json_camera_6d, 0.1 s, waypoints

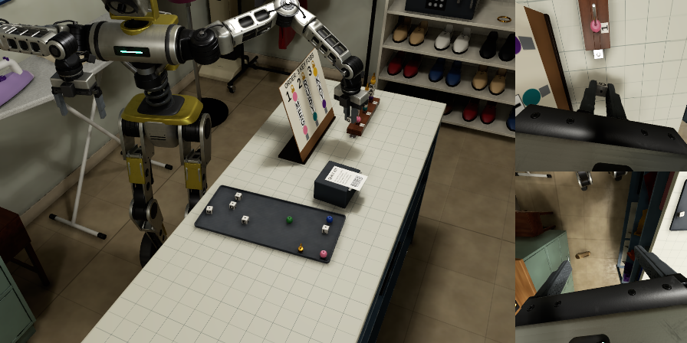R -507 -173 1450, 4 77 64, 98 9 -16, 110. L 329 -189 1763, 12 71 70, 71 43 -56, 17. Base. Camera 1113, -4 -77 -64
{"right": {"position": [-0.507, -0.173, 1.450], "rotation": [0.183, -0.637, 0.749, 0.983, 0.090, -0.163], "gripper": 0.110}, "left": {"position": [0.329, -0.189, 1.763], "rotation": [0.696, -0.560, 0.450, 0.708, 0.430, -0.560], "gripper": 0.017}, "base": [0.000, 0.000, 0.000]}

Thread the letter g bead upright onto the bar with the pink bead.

{"right": {"position": [-0.507, -0.172, 1.450], "rotation": [0.183, -0.637, 0.749, 0.983, 0.090, -0.163], "gripper": 0.110}, "left": {"position": [0.349, -0.231, 1.789], "rotation": [0.517, -0.667, 0.537, 0.848, 0.317, -0.424], "gripper": 0.011}, "base": [0.000, 0.000, 0.000]}
